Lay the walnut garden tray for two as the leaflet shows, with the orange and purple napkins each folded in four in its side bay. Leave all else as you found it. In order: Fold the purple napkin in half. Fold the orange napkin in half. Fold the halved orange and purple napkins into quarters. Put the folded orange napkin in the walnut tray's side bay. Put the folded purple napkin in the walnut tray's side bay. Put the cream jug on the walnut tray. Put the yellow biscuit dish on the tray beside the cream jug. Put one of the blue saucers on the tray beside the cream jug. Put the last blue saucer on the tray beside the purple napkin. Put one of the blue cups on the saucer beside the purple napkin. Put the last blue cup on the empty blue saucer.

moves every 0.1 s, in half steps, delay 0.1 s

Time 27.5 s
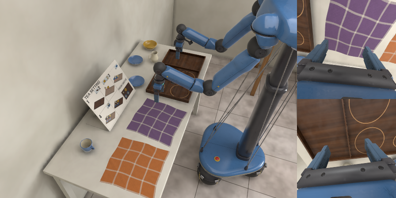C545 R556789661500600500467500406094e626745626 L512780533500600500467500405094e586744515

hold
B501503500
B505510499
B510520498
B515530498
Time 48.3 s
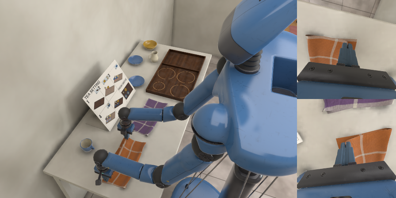C545 R459818477499600501594501466002e538742469 L435818408498600501406498534002e510748379

R493522502 L493522504499500498500
R496504501500500500531 L495504503500500500531
R491498503 L491498503
R483496508499500502533 L484498506500500500532
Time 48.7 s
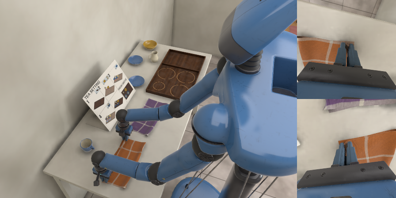C545 R457820478500600501594501466023e533739470 L433820408499600500406499534025e507746380

R479498508 L479496508
R479498506 L479496508
R489498503
hold
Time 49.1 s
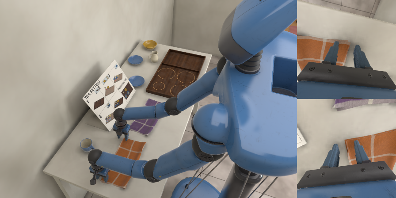C545 R453820479499600501594501466042e529736471 L429820410500600500406499534042e503744382

hold
L500498500
hold
hold
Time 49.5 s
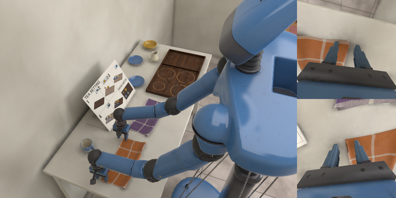C545 R453820479499600501594501466042e529736471 L429820410499600500406499534042e502743382

hold
hold
R496476501 L496478501
R493456504 L493456502500498500500
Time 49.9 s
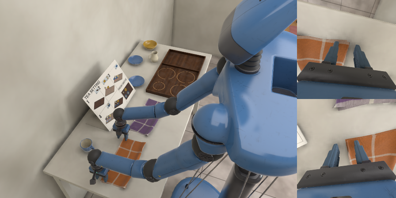C545 R452818479499600501594501466042e529736471 L429818410500600500406500534042e502743382

R501448504500508500500 L500446500500490500500
R513452504501518498500 L511452497500482500500
R519470508500528500500 L516472494500472500500
R520494510500534500500 L516496494501466498500
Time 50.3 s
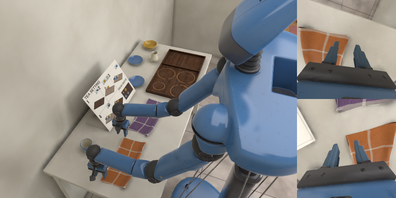C545 R454809481499600501589501454042e533739471 L430809410499600500402499521042e505745381

R520504510500536500500 L516504494501464498500
R517506511500536500503 L516506494498462499503
R517506511500536500500 L516506494498462499500
R520504510500536500500 L516504496501464498500
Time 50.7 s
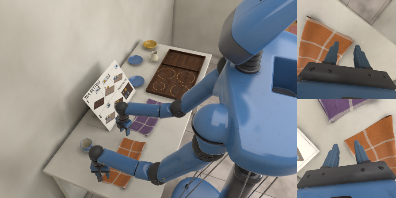C545 R458810483499600501573501431042e537742472 L433810408500600500400500492042e508747380

R520504510500538500500 L516506494501464498500
R520504510500538500500 L516504494500464500500
R520504510500536500500 L514504494500464500500
R519504512500536500500 L516506494501462498500
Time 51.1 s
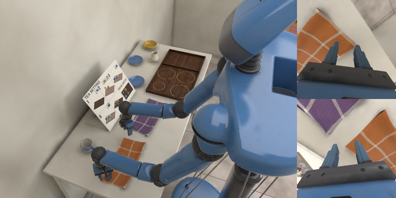C545 R462810485499600501553501415045e540744472 L436811407500600500405500468042e510748379

R519506512500536500500 L516506494501462498500
R520504510502536501500 L516504494500464500500
R520504510502536501500 L516504494500464500500
R520504510500536500503 L516504494500464500500
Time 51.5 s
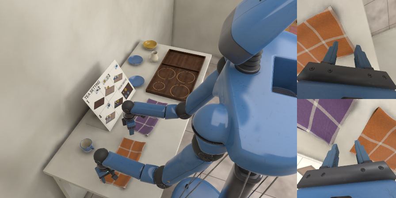C545 R467812488499600502524502403045e546747472 L440812406501600501420501440045e515750377

R520504510500536500500 L516504494500464500500
R520504510500536500500 L516506494501462498503
R519504512500536500500 L516506494502462499500
R517504511500536500500 L514504494502464501500
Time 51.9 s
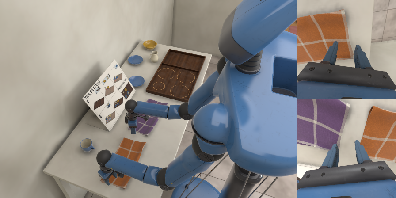C545 R471813490500600502500502400048e548748473 L443813405501600501438502421045e517751376

R520506510500536500500 L514504494500466500500
R520504510500536500500 L514504496500466500500
R520504510500536500500 L511504497500474500500
R518504510501534498500 L509504498500482500500
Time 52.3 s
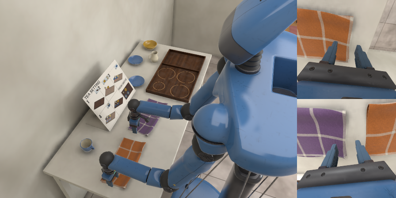C545 R475814493500600502468502405048e553750473 L447814404501600502462502408048e521753375

R514504508501526498500 L504500499500490500500
R509502505500518500500
hold
R502500501
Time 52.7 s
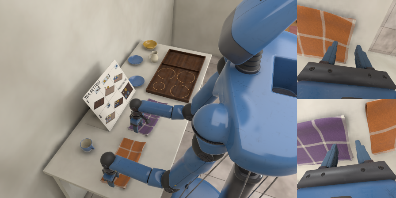C545 R477814494501600502455502411048e554750473 L447815404501600502466502406048e522753374

hold
L500500500
R500502500 L500502500
R501512502 L497514503
R503524505 L494524507500502500500
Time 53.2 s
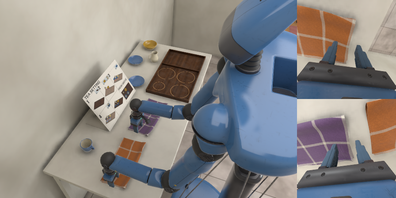C545 R477815494501600502455502411048e554750473 L447815404501600502466502406048e522753374

R504528507 L493528508
R502526507 L494526507500502500500
R501522504 L496522505
R501518502 L499518504
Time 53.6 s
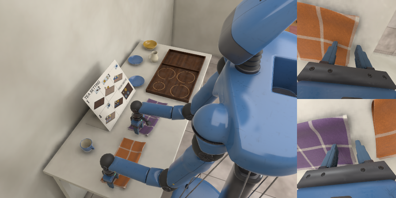C545 R478822495501600502455502411048e554750474 L446822406501600502465502406048e519752376

R502514501 L499514502
R500508500 L500508500
R500504500 L501506498
R500504500500502500492 L502506501500500500492
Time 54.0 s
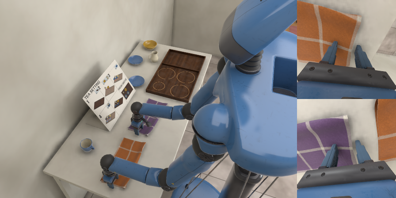C545 R478823496501600502455502411048e553750474 L446823406501600502465502406048e518752376

R501504502 L503506503
R504504507502500499484 L504506507501500498483
R505504510 L505506510
R505504510500500500490 L507506512502500499474
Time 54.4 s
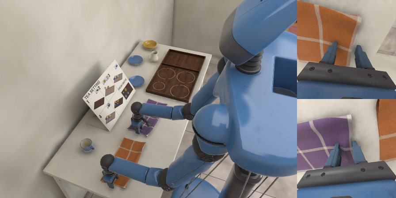C545 R479823496501600503455504411032e554750474 L446823407501600503465503406039e518752376

R507504512501500498500 L507506512
R505504510502500499490 L505506510502500499490
R505504510502500499490 L505506510
R505504510500500500494 L504506507500500500493
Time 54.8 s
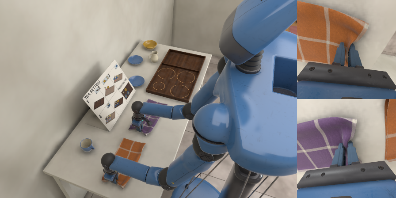C545 R480823499502600504455505411012e554750474 L447823410501600504465505407015e519752377

R507504512500500500494 L505506510500500500493
R507502512 L507504512
R505502510 L505504510
R503500505 L503502505
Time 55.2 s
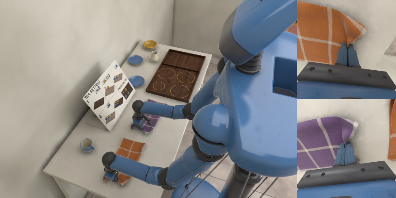C545 R481823501502600504455505411004e555751475 L447823411501600504465505407006e519752377

hold
L502502501501500498495
hold
L501502498500500500500
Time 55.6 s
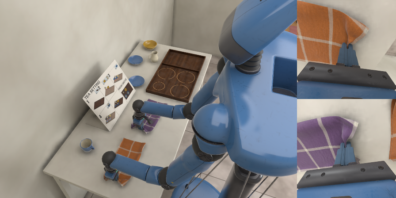C545 R481823501502600504455505411004e555751475 L448823412502600505464505407003e519752377

hold
R501498502 L502498501
R503482509 L506484508
R509462517 L507464519
R516442530 L511442533
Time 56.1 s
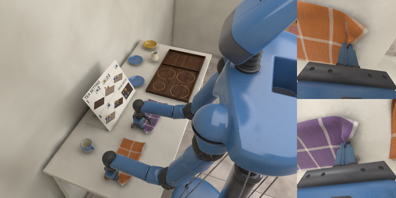C545 R482821502502600504455505411004e556751475 L448821413502600504465505407003e520752378

R521430542 L517430547
R526432554 L521432556
R530442561 L522440565
R533454570 L526452574
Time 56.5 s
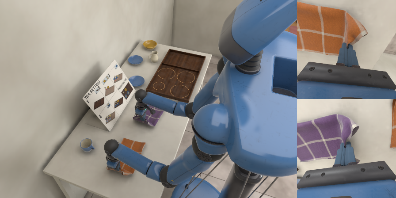C545 R487806512501600504455504411004e559752478 L452806424501600504465504407003e520751382

R536464575 L529464579
R539480578 L529480584
R539496580 L533496587
R539514580 L531514584
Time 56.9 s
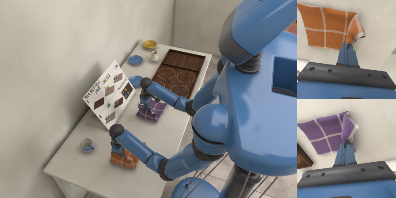C545 R494800527502600504455504411004e560751482 L457800439502600504465504407003e519750387

R537526580 L530528582
R537538573 L529538578
R534544568 L526544573
R528548554 L520548558
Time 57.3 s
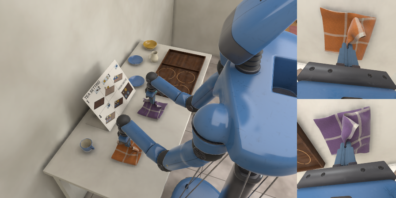C545 R503807546502600504455504411004e560749491 L465807460502600504465504407003e517745399

R520550539 L517550542
R511546526 L511548526
R508538515500500500522 L506538516502500501522
R504520507 L502520509
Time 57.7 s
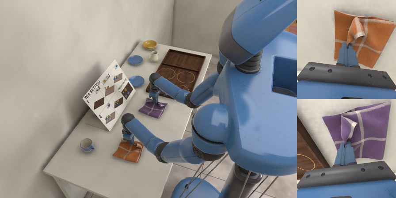C545 R507816554502600504455504411004e560748494 L468817468502600504464504407003e516742404

R503504505502500501530 L502504507500500500530
R505498510 L505498510
R509496517500500500522 L508496517500500500516
R510496522 L508496521
